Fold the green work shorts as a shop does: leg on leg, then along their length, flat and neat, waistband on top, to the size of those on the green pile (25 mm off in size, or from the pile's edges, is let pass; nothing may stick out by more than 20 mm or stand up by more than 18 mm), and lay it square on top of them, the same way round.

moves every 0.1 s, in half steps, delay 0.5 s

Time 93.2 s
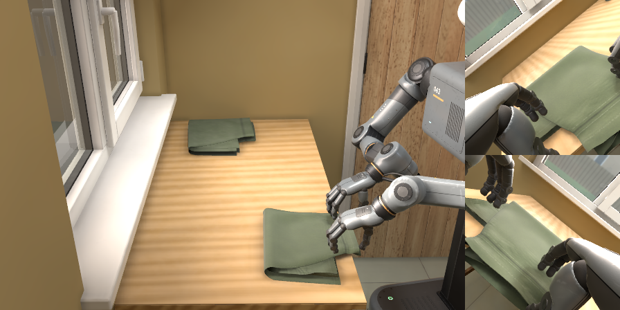C528 R582714562483598492402482488055t517511624i527582625m506583625r484583621e617697656 L572708517494600506599507488056t517489624i527418625m506417624r484418621e682652482

R517510492500504500500 L476516481498502496500
R516512493500504500500 L483520482497502498500
R515512495500504500500 L486520484497502498500
R515512495500504500500e501502494 L489520487
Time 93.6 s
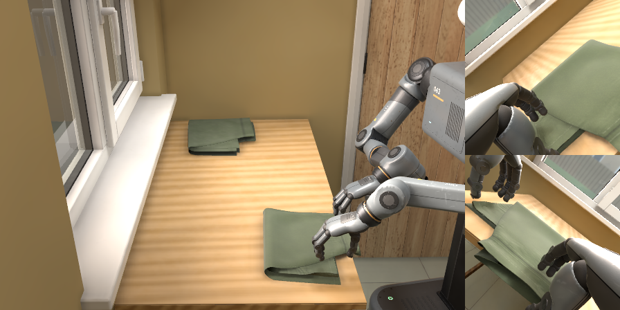C528 R587715559483598491402483491055t517511624i527582625m506583625r484583621e619698653 L564709510497600504599504485056t517489624i527418625m506417624r484418621e675655483

R513512498 L491516488498500499500
R507510500500502500500 L496514488
R507510500 L499514490
R507510500 L501514491
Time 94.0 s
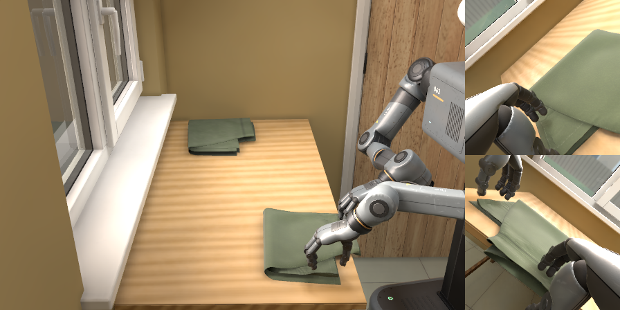C528 R590717557483598492402483495055t517511624i527582625m506583625r484583621e621699650 L559713506499600501599501483055t517489624i527418625m506418624r484418621e671658485

R504510500 L501514494
R502510501 L500512496
R502508501 L499510495
R502508501 L499508495
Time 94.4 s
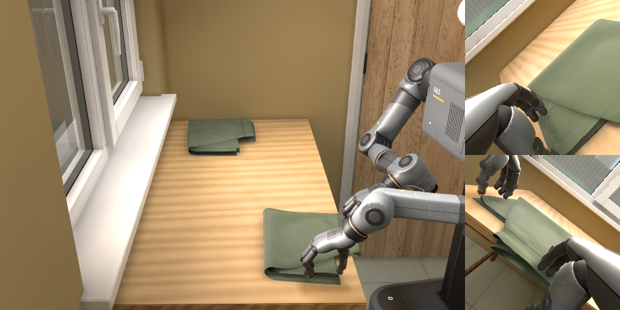C528 R592720557483598492402483497055t517511624i527582625m506583625r484583621e622699650 L557716503500600500599500483055t517489624i527418625m506418624r484418621e669659485

R502508501 L500508496
L501506498
R500502500
hold
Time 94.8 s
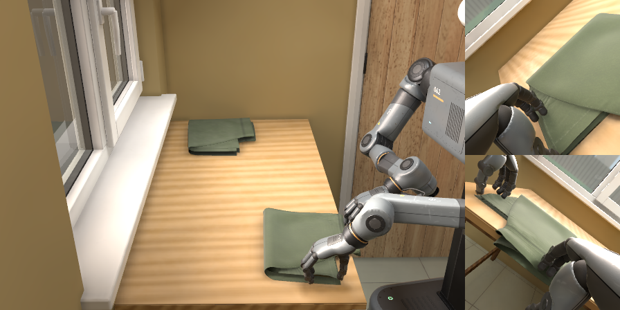C528 R593722557483598492402482496055t517511624i527582625m506583625r484583621e622700650 L558719501500600500599500483055t517489624i527418625m506418624r484418621e669660486

hold
hold
R500488500t500505500i500495500m500495500r500495500 L500494500
R502476501 L499486502
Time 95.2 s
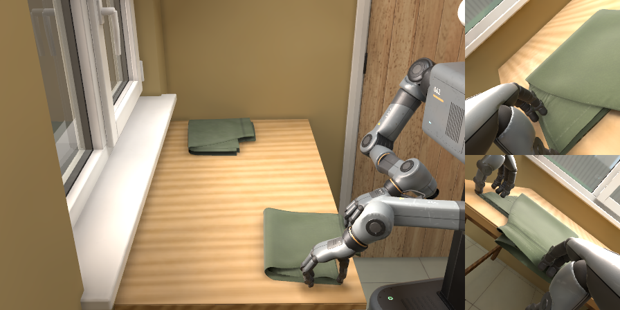C528 R594723557483598492402482496055t517511624i527582625m506583625r484583621e623700650 L558721501500600500599500483055t517489624i527418625m506418624r484418621e669661486

R503472499499500497500i500495500m500495500r500495500 L498480503
R503470499t500500499i500499500m500499500r500496500 L498480503
R500470500501500498500t500506499i500496499m500498499r501494500 L496484502
R500470500501500498500t500501500i500499500m500499500r500499500 L494488506
R500470500500500496500t500504500i500498500m500498500r500497500 L492492509
R497470501500500496500t501510499i500494500m500496500r500496500e491492492 L489494510
